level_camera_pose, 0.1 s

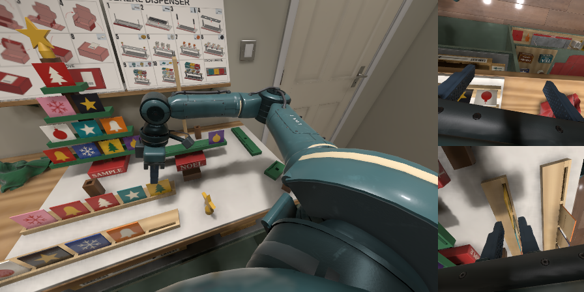R -192 328 299, -24 97 -9, 32 -1 -95, 24. L -443 295 -79, -17 97 19, -96 -12 -25, 110. Base. Head -44 36. Camera 440, 0 59 81, 100 0 0
R452582325476597491532499405024 L389574230483597519404488475110 B500500500 E500500

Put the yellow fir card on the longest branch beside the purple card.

R452586325476597491532500405024
